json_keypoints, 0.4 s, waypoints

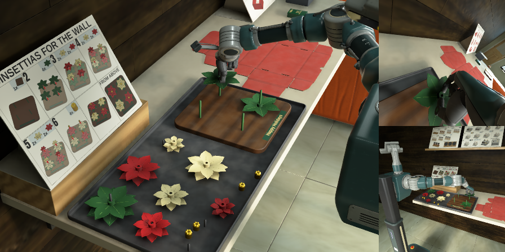R 616 -503 84, 0 -1 -100, 49 -87 1, 5, tips 18 33 106, 19 60 108, 6 45 63, -10 43 56, -22 42 51. Base. Camera 32 806 955, 38 -71 -60, -88 -47 -1
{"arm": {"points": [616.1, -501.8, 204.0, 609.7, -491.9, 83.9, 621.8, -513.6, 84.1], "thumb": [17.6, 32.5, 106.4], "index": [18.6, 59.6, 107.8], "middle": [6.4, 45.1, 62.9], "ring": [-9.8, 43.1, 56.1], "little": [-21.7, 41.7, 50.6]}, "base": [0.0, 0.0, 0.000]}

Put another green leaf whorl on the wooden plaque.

{"arm": {"points": [616.5, -501.7, 195.5, 611.3, -494.2, 75.5, 621.2, -511.6, 75.6], "thumb": [17.7, 39.0, 102.7], "index": [20.1, 50.6, 102.9], "middle": [6.4, 44.4, 62.5], "ring": [-10.0, 42.9, 56.0], "little": [-21.3, 41.7, 50.6]}, "base": [0.2, -0.2, 0.000]}
